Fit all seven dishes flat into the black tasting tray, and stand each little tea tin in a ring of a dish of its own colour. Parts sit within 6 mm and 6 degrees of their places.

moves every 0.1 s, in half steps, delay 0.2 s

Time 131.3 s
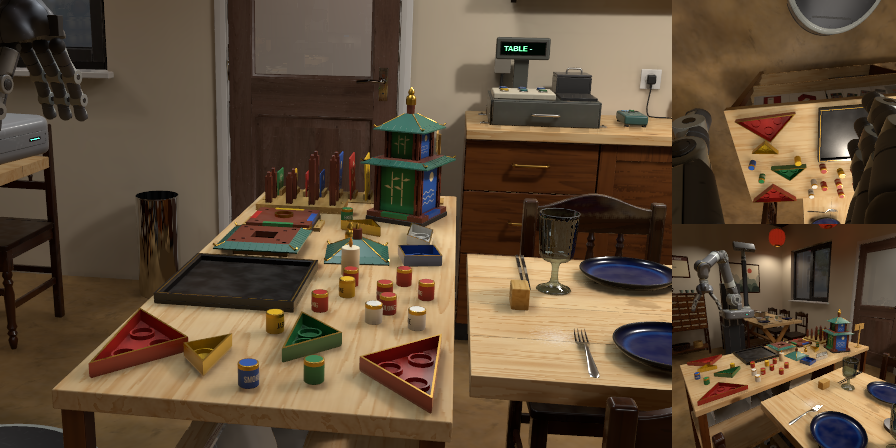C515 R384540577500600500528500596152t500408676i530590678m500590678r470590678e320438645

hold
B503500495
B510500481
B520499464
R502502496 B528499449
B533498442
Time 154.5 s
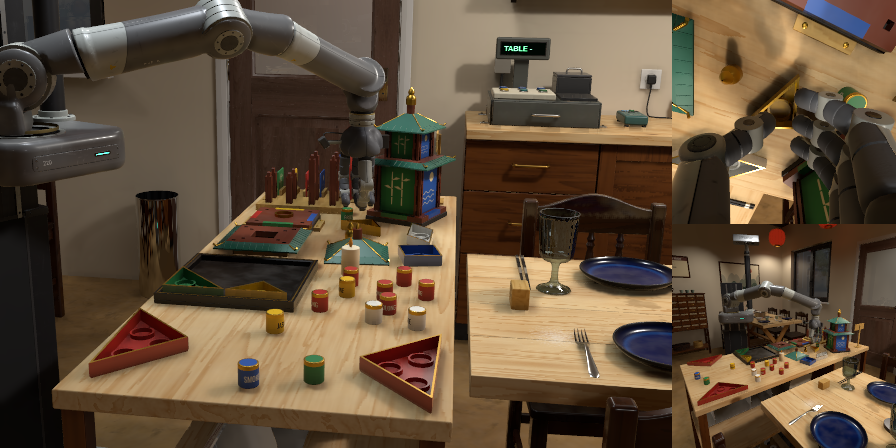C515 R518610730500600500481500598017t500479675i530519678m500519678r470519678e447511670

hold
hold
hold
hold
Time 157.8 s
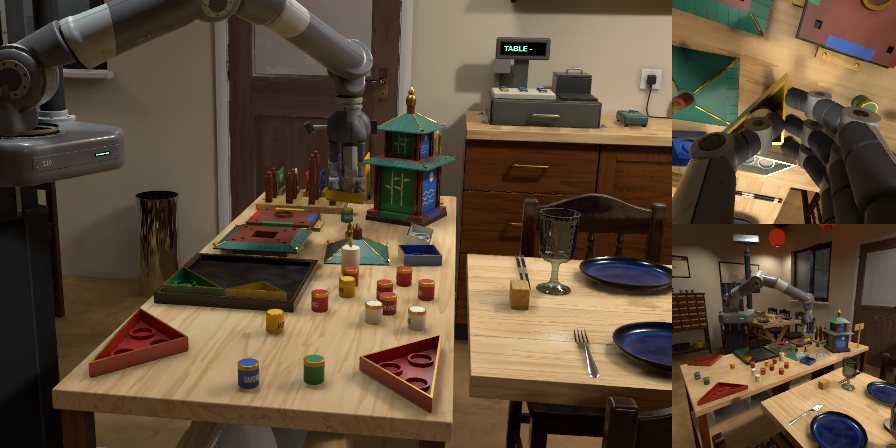C515 R507597711501600500496500600000t500489674i530509677m500509678r470508677e442486649

R440504408499532503500e468448433
R442504407499534503500
R441506409499536503500
R441506409498536501500
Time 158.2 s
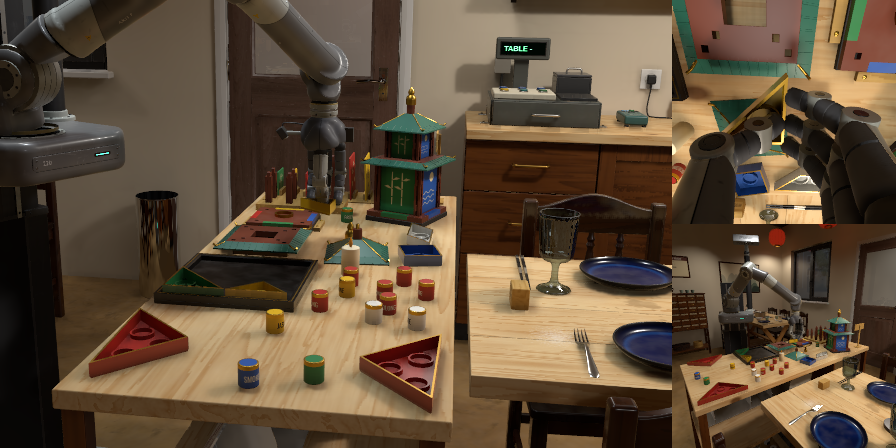C515 R494598691501600500521499598000t500489674i530509677m500509678r470508677e434473634

R443504408498534501500
R441504409499534503500
R440504408501536502500
R442506407500534500500
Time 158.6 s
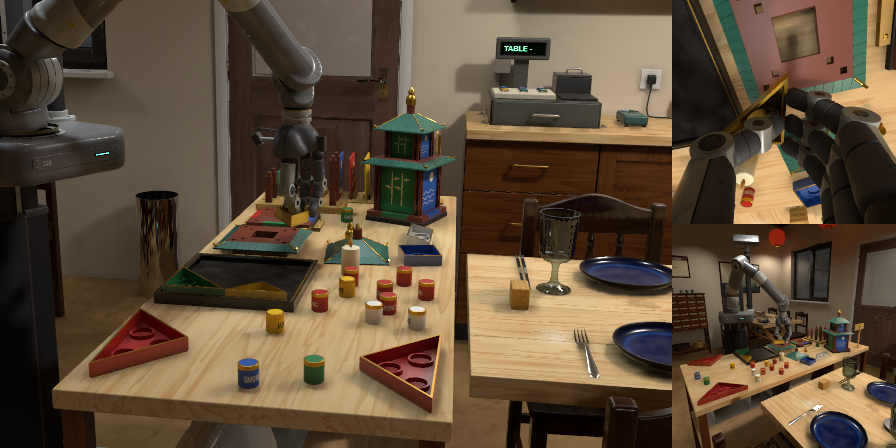C515 R480600670501600500547500588000t500489674i530509677m500509678r470508677e424463625

R443506408498532501500
R442504411499532503500e455474466
R444504410499528503500
R445510412498524501500
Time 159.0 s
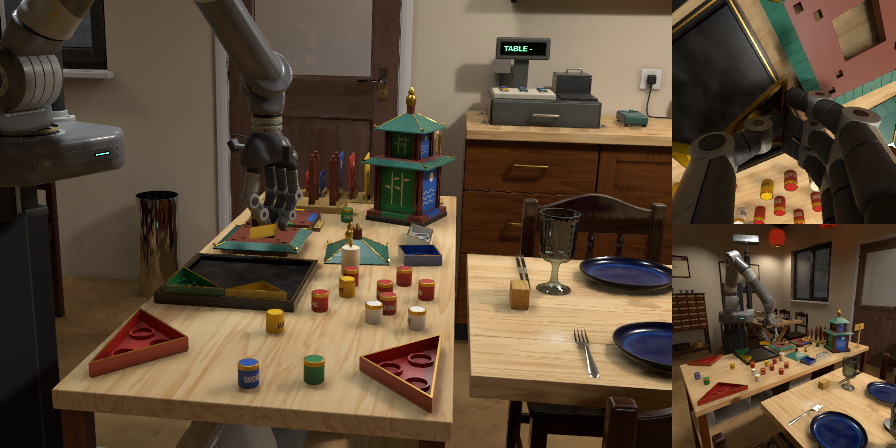C515 R467601650501600500568499573000t500489674i530509677m500509678r470508677e413455618

R450518421500522500500
R465530447500516500500
R481538472498510501500
R494528490
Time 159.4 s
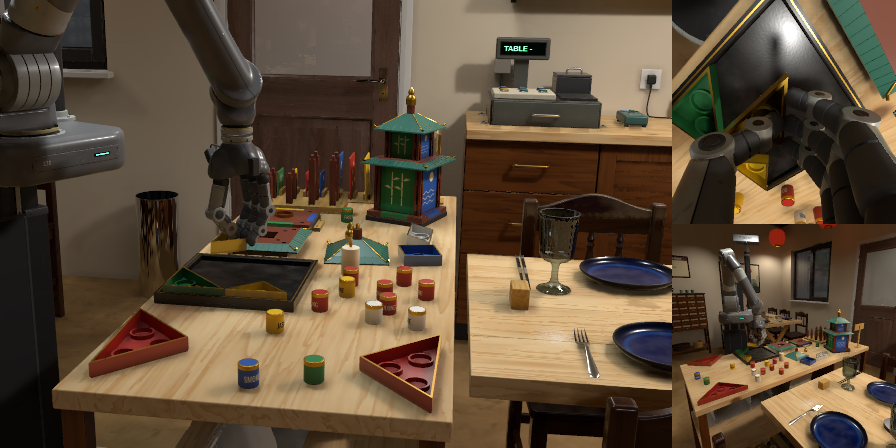C515 R456605634501600501579499561000t500489674i530509677m500509678r470508677e406453613

hold
hold
hold
hold
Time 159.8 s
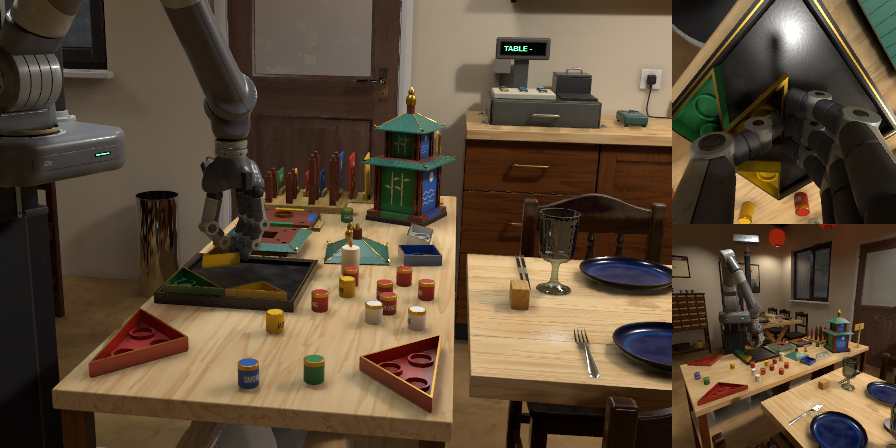C515 R455609632500600500581500559000t500489674i530509677m500509678r470508677e409454613

hold
hold
R501500502
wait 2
Rt500524487i500486493m500485493
